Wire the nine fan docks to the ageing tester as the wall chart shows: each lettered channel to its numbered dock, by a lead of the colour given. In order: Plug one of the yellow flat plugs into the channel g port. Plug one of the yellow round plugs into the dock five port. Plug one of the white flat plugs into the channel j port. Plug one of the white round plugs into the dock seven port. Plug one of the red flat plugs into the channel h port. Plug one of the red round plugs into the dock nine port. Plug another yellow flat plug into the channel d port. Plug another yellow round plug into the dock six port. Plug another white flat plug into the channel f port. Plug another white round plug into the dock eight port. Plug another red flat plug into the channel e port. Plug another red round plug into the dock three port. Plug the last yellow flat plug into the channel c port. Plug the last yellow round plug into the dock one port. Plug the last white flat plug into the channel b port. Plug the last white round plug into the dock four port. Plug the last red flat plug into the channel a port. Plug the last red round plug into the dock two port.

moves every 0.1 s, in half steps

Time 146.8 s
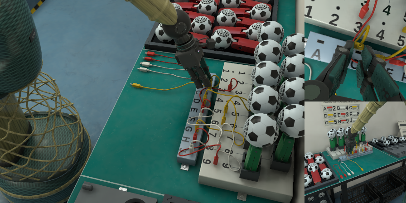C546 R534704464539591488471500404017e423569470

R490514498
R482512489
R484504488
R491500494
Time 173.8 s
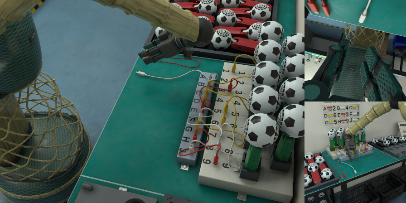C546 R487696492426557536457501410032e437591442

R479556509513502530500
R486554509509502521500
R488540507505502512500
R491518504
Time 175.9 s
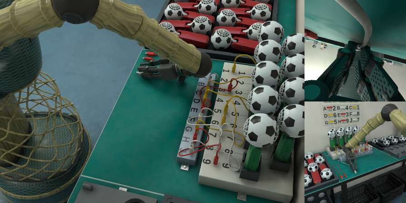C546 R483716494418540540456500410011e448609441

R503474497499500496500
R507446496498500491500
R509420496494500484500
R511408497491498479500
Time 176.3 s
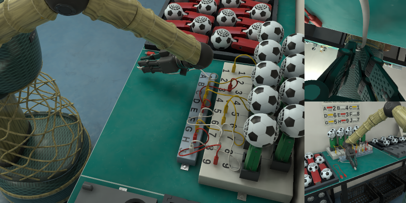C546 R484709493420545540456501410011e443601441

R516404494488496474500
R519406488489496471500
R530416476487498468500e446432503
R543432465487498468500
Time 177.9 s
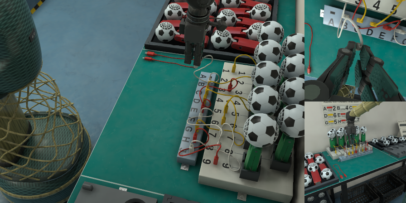C546 R526678461499600504467503406011e418569446

R561506453486496464500
R559512450486498464500
R557530452486498466500
R553552457487498468500
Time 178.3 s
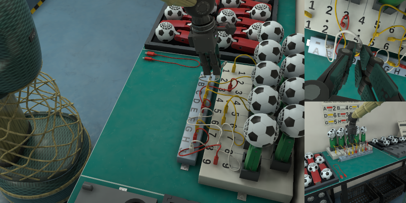C546 R539681450524597494470502405011e418569448

R537566474488498472500
R520572486491498479500
R510564494
R507552498
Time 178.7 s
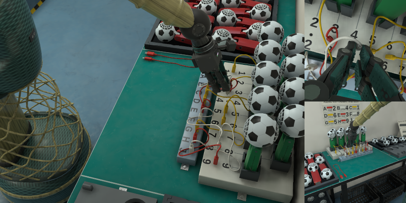C546 R545695446539592488471500404011e424573453

R502532499
R500510500500500498500
R497498503
hold
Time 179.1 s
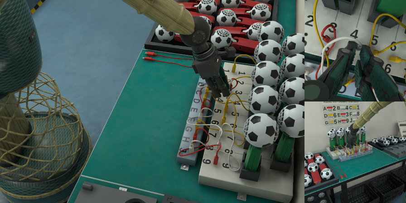C546 R546698446539591489471500404011e426574453

R501502502
hold
hold
hold
hold
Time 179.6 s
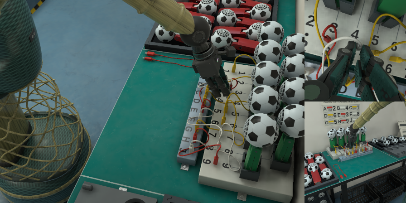C546 R546699446539591489471500404011e426574454

R502508509
R505514515
R505514512
R501512504
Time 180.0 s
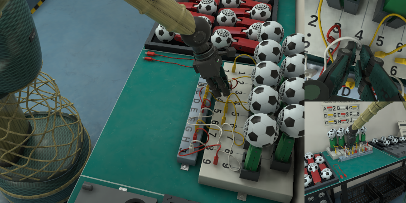C546 R547701448539591488471500404011e428576455

R498510500
R498508500
R500510500
R501512502
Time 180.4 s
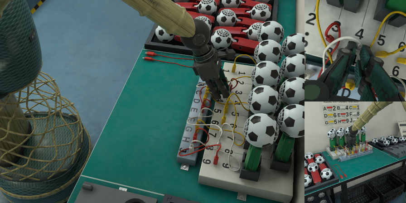C546 R546703448539591488471500404011e428576456

R501516502
R501520502
R501524502
R501526502
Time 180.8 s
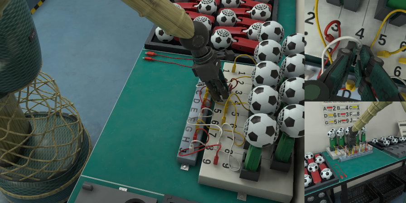C546 R546704448540591488471500404011e429577457

hold
hold
R501510502e504510484
R501504502e500506484
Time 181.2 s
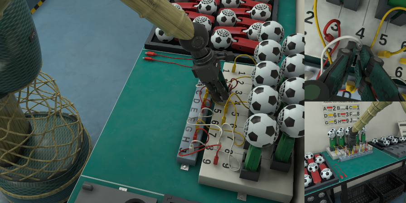C546 R546705448540591488471500404011e429577457

R501500502e501504486
R501498502
hold
R500498502
hold
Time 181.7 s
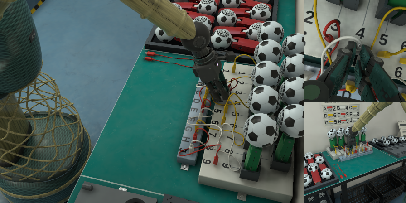C546 R547705448539591488471500404011e429577455

hold
R500498502500500500510
hold
hold
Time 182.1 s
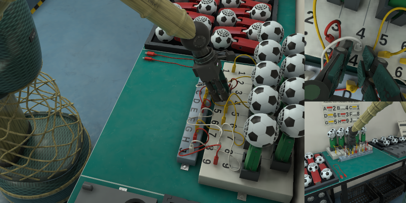C546 R547705448539591488471500404021e429577456

hold
R494488501
R485462505500500502500
R473436510502500507511
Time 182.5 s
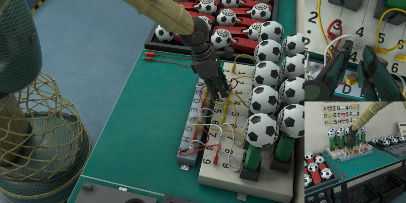C546 R544699449538592488471500404021e427575456

R466420512506500518500
R462422522508500527500
R456434545509500531500
R450454562510500533500
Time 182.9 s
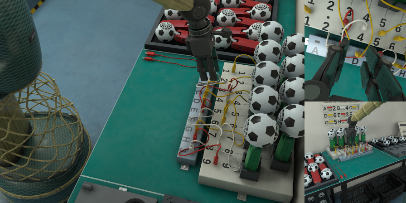C546 R535684456520598494471500404032e419569451

R452476573510500533500e504504501
R455494576510500535500e517514506
R459502577512500538500
R461502577512500536500
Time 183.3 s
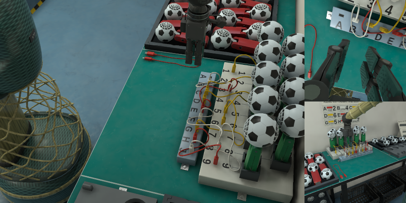C546 R525682472494600502471500404032e421570453

R459502575512500536500
R460502571512500538500
R464504572512500538500
R466504572512500536500
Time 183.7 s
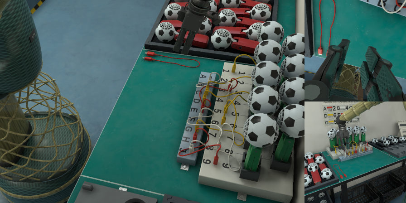C546 R517682488468594510471500404032e427576457

R464504572512500536500
R463504569510500535500
R465506570510500535500
R464506572512500536500e540542514
